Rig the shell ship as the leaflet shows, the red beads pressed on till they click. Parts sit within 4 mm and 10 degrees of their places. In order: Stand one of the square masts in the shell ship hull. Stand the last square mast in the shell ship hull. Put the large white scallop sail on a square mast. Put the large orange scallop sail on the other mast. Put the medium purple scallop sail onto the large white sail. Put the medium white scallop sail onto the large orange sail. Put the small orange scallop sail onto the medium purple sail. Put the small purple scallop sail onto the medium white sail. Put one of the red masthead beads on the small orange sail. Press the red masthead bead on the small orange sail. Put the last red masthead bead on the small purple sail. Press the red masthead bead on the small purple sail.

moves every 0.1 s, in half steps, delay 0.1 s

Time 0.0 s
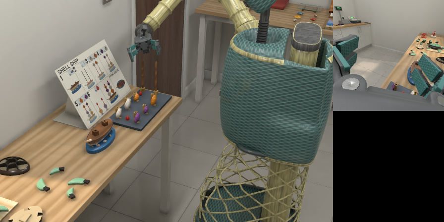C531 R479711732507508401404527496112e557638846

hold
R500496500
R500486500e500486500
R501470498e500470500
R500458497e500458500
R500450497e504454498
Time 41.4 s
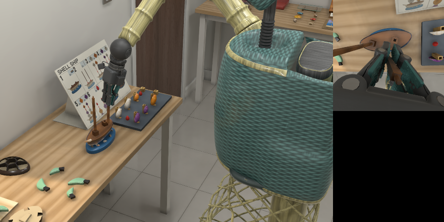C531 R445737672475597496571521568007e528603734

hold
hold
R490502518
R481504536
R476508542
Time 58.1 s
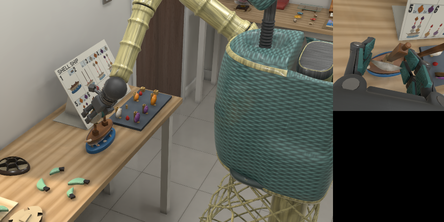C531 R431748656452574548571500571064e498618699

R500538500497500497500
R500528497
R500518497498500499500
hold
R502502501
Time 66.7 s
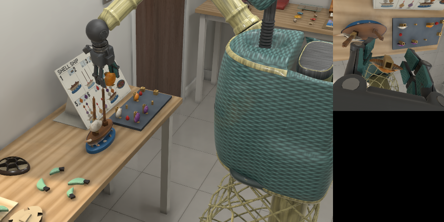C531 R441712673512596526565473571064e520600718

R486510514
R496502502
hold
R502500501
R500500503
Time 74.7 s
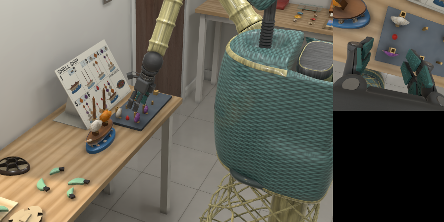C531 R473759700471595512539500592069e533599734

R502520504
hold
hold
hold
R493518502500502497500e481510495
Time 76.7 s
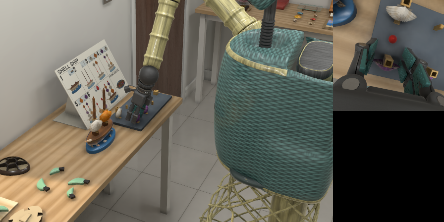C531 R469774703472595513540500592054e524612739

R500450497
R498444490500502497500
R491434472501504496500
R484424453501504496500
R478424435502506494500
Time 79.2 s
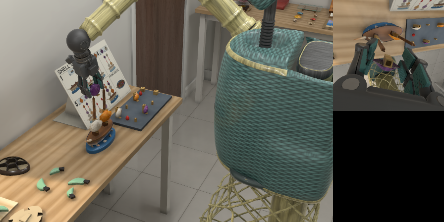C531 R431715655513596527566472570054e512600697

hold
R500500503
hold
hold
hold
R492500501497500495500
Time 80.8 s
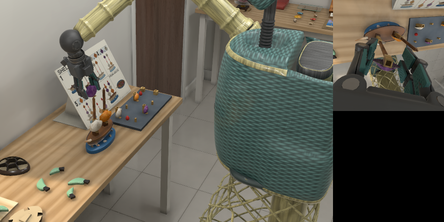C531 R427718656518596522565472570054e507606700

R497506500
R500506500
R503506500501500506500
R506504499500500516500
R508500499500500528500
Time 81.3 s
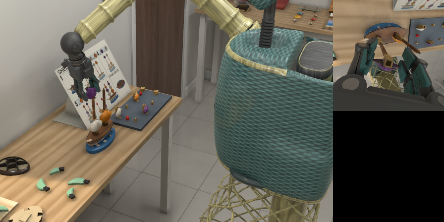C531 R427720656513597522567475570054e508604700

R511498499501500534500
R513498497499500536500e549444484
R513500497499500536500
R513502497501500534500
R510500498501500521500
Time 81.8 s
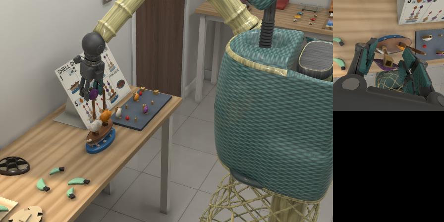C531 R430720656482596522571498570054e521590694

hold
R499500502
hold
R500502500
R499514502
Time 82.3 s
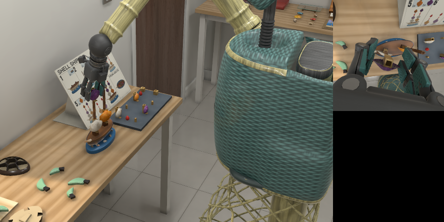C531 R431721656479595522571500570054e522589693

R496532505
R496548505
R499556502
R500560500
R500556500
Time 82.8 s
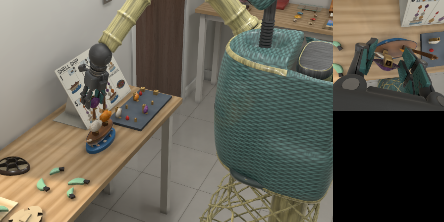C531 R430733657479595522571499570054e515594690

R500548500
R501536498
R501526498
R501518498
R500508500
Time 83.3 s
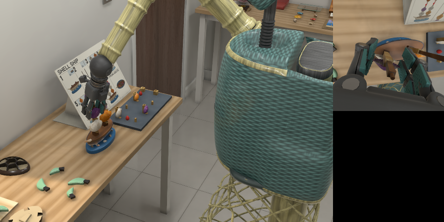C531 R430742657479595522571500570054e511598687

hold
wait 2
R500500500
R500500500500500500510
hold
hold
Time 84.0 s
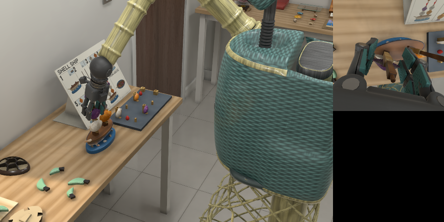C531 R430743657479595522571500570057e511598688

hold
R501488498
R505468497500498500500
R509444495500494500500
R512422494500492500500e545462524
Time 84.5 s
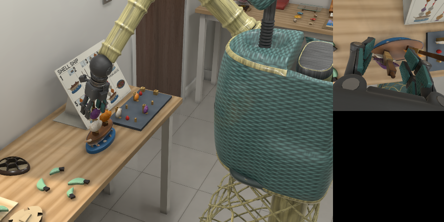C531 R431736656478595522570500572064e514595690

R514406499500490500500e556456530
R519400505500488500500
R526406519500488500500
R535420539500488500500
R540450558500488500505
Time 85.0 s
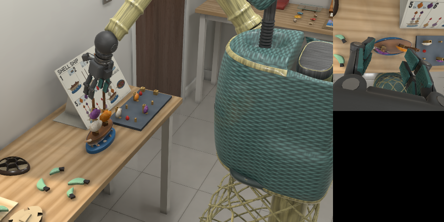C531 R438711660475595519562500579064e532584702

R545488575500490500500
R543518587500490500500
R540536590500490500500
R536544592502490501500e528508554
R530550589503490500500e522512549
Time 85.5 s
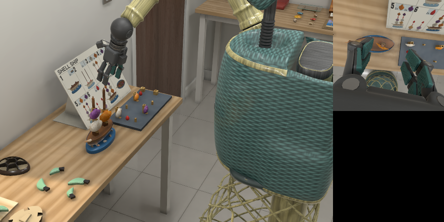C531 R448714681473595517554501584069e544584721

R524556584503490500500e512522551
R517564581500488500500e502528551
R511574576500488500500e489530542
R506582562502490501500e473534530
R502592545502492501500e459540516
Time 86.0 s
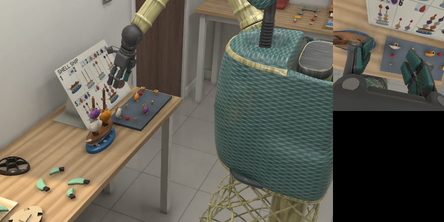C531 R453734704471595514544500590069e543592733

R496596533500494500500e446542503
R497590523500494500500e441542496
R496582515e444540493
R495566506502498501500e453536495
R496548502
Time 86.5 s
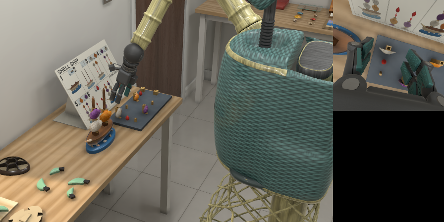C531 R452756710470595512540501592069e528603734

R497528500
hold
hold
R500498497
hold
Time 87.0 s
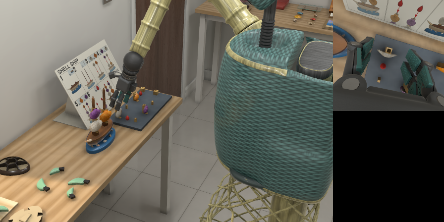C531 R451761710470594513539500592069e526605734

R500500500
R500504503
R495518506
R489536507501498498500
R484546507
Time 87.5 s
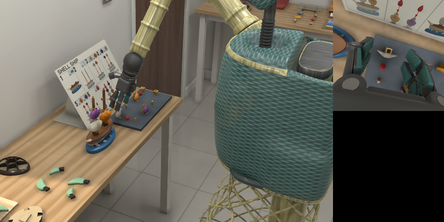C531 R450764711470595513539500592069e523609734

R485546506500500500500
R489536504
R492526504
R496514502
hold
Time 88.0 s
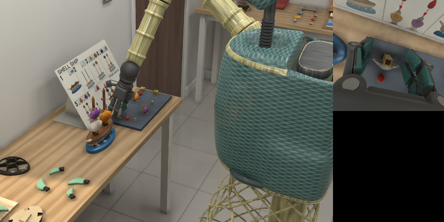C531 R447774713470595513539500592069e518616736

hold
R500498500500500500476
hold
hold
hold
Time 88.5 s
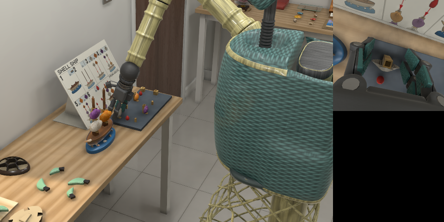C531 R447774712470595513539500592054e518616736

R500498500
R498482499
R498466499
R498452499501504496500
R497444497504508493500
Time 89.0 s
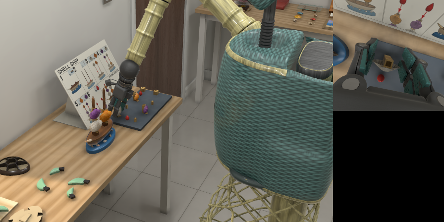C531 R447768713472595513540499592054e520611734

R492428488503512490500
R486414479503514487500
R482406472503512487500
R475404467503510490500
R473406463502508491500
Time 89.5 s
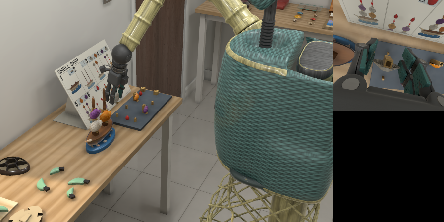C531 R444748708482597518549492587054e528602731

R470408460502508494500
R472410459502508494500
R473410454502508491500
R478418448503510490500e496478458
R481426441503512490500e489478447
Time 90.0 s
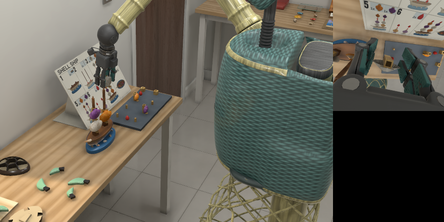C531 R437723696491597521555487583054e530595724

R492448434504512488500e482486446
R502474434503514487500e475494446
R508494439504516485500
R510502446504516485500
R513508462503514487500
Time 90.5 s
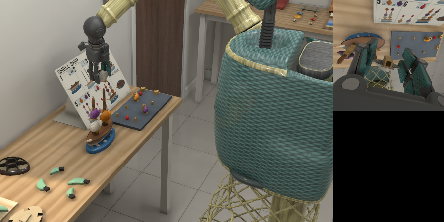C531 R436713679506596526563477574054e523593709

R512510479502510491500
R506508492
R501502498500502497500
hold
hold
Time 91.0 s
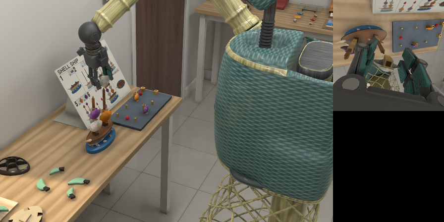C531 R438715675513596526566472570054e521594706

R494500501497500497500
R487502503497500495500
R486502504495502493500
R487504503497502495500
R494504501
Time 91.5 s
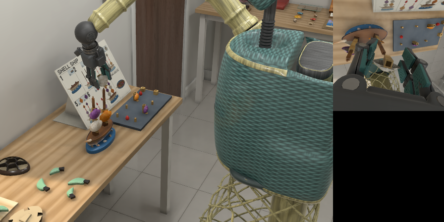C531 R436715676517596523566471570054e518598708

R500506500
R500508500
R500508500
R498508499
R498508499
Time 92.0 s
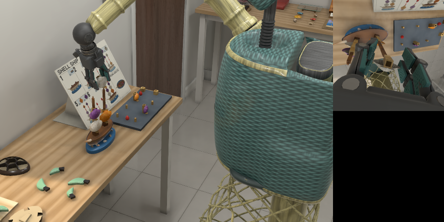C531 R435718676517596523565471570054e517599708

R498508499
R498508499
R500506500499500502500
R500506500499500504500
R504502501500500516500
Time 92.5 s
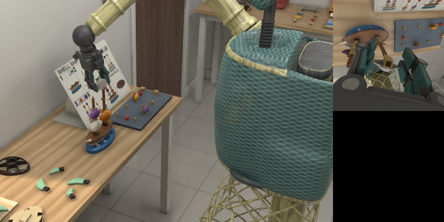C531 R435719676517596523566472570054e516600709

R508500499501500527500
R513500497501500534500
R513500497499500536500
R513500497499500536500
R513500497501500534500
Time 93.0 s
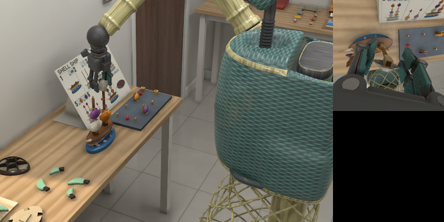C531 R437720676491597523571490570054e528588706

R510500498501500521500
hold
hold
hold
hold
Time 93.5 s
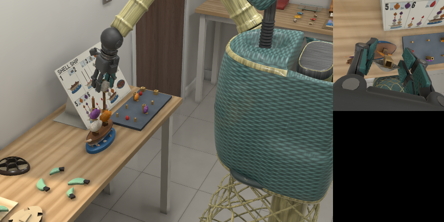C531 R439721676478595523572499570054e531585702

R499514502
R495534506
R492550506e470516486
R496556502e465518479
R500558500e466520478
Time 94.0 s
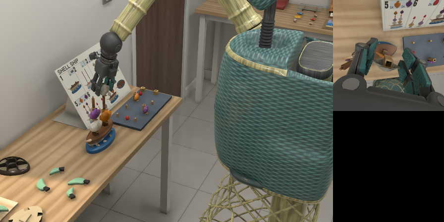C531 R438729677479595523572499570054e525588699

R501558498e468522479
R500548500e472520480
R500534500e481514485
R501524498e485510490
R501518498e489506491
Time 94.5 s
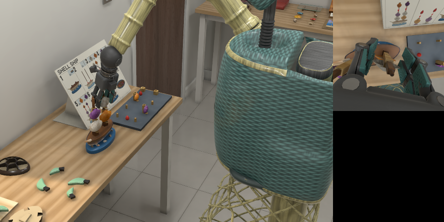C531 R438742676478595523572499570054e518593695

Re494504495
hold
hold
hold
R500502500500500500510
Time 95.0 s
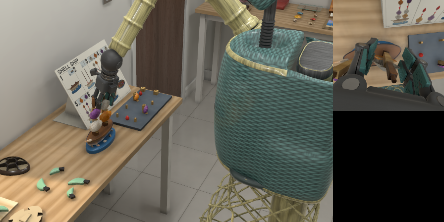C531 R438743676478595523572499570054e517593694

hold
hold
R500498500
R499486502
R497468503
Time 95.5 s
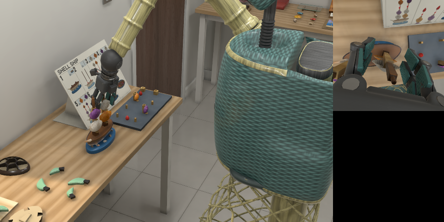C531 R437742677478595523572499570064e518593695

R494446511
R486430520
R478434534500496500500
R468452549498490499500
R464482563498486499495
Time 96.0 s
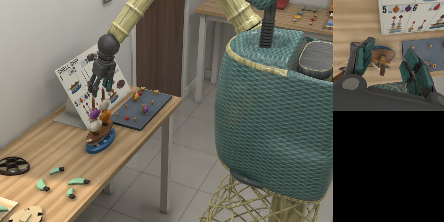C531 R433727684478595522569499572064e526590708

R461510579498484499500e497532567
R476530589498484499500e498536568
R500536592500486500500e510532573
R522536593500488500500e524524571
R540534590500488500500
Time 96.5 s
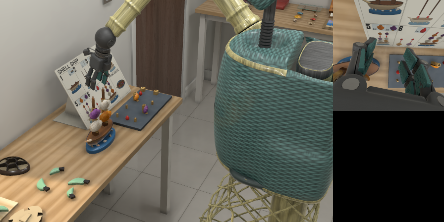C531 R429734707476596518559499581059e528599728

R551534583500490500500
R560532582500492500500
R562530579500492500500
R566530577500492500500
R569532574501492498500e548508549
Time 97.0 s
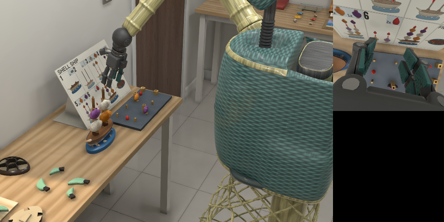C531 R447743732475596515550500586059e541602745

R568534571500492497500e547510546
R565538569500492497500e546516548
R564544567500492500500
R559546558500490500500
R550548543500490497500
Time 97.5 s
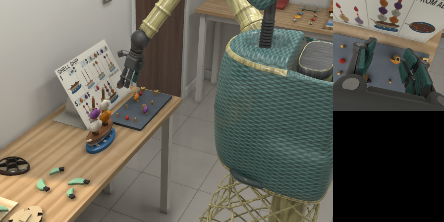C531 R462754748474596512544500590059e553606758

R535546526501492498500
R521540512500494500500
R512526502
R506510499
hold
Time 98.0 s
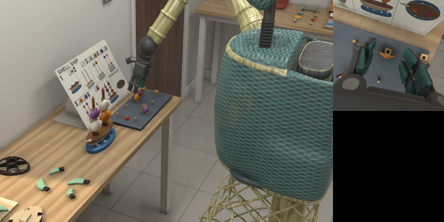C531 R468762752474596511539500592059e553611762

hold
hold
R498500499
hold
R497500497
hold
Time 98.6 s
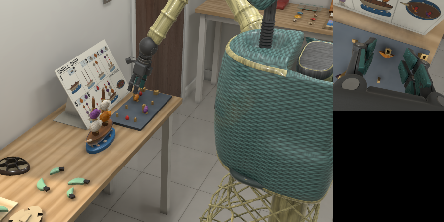C531 R468762752474596511539500592059e553611761

hold
hold
R499518502501500498500
R495538503
R491548505
R489546507
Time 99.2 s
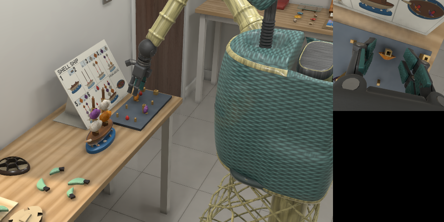C531 R466769753475596511539500592059e548614761

R492538504
R493528502
R494514501
hold
hold
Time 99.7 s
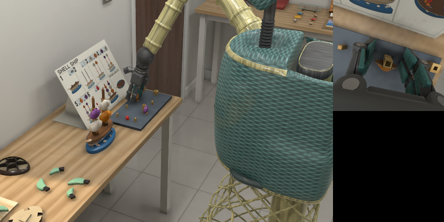C531 R465776754475596511539500592059e543619761

R501498498500500500476
hold
hold
hold
R500496500
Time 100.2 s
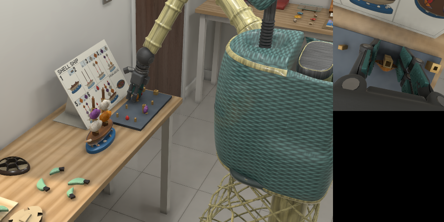C531 R465775754475596511539500592044e543619761

R500482500e507486495
R500466500
R498452499503504497500
R498444493502508494500
R489432476502512491500
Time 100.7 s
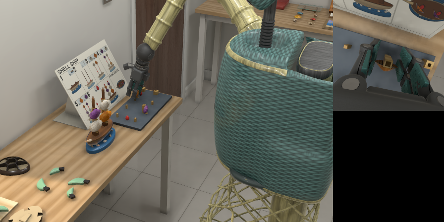C531 R465767754477596512541498591044e547613760

R483426458503512490500
R477424440506510489500
R472426430505510491500
R470430426504508493500
R469432424502506494500
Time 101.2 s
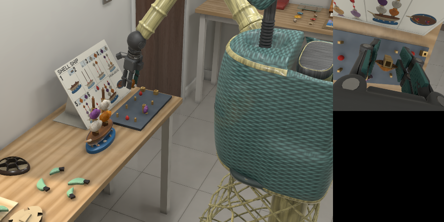C531 R459748739486597518550491586044e545601748

R468438422501506496500
R466440421501506496500
R466440418501506496500e480474448
R469442418501504496500e479476447
R469444418501504496500e478478448
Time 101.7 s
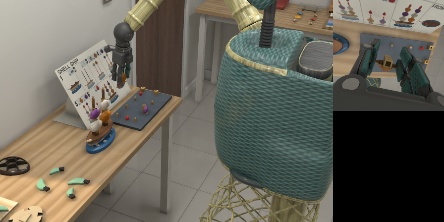C531 R451731718491598520554487583044e540594734

R466444418501506496500e476482447
R466448415501506496500e473486444
R467450414502506494500e471488443
R467454414502508494500e467492439
R467460411501508493500e464496437
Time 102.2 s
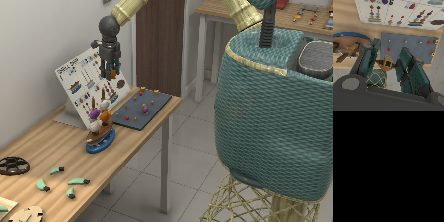C531 R442716695497597523558483580044e533589718

R465468407501508493500
R466474405504510493500
R469488405505512491500
R471502406503512490500
R477516417503510490500
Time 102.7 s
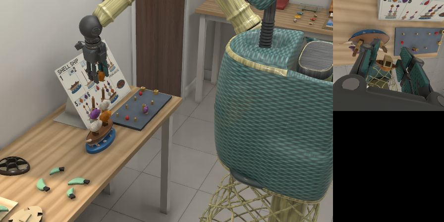C531 R434709669507596526564476573044e520592698

R486524432504508493500
R497526453
R501526473500502500500
R503516490
R501506496
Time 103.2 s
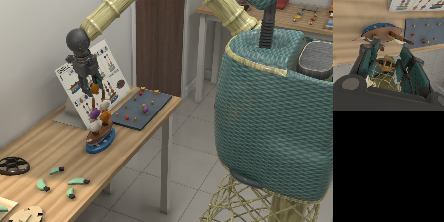C531 R431716655513595527567471569044e513597689

hold
R502498501
hold
hold
R502500501
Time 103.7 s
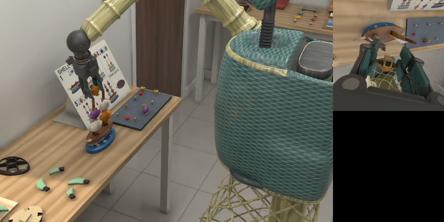C531 R431716655513596527567472569044e513596689

R502500501
hold
R502500501
hold
hold
R490500502494500495500
